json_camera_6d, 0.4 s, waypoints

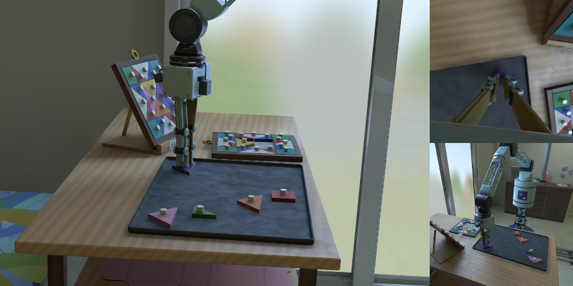R -78 36 1848, -4 97 24, 38 -21 90, 13. Camera 1293, 4 -97 -25
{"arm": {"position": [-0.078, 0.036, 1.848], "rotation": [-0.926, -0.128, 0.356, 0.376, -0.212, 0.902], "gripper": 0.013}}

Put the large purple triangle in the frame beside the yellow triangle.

{"arm": {"position": [-0.073, 0.004, 1.847], "rotation": [-0.938, -0.122, 0.324, 0.343, -0.216, 0.914], "gripper": 0.009}}
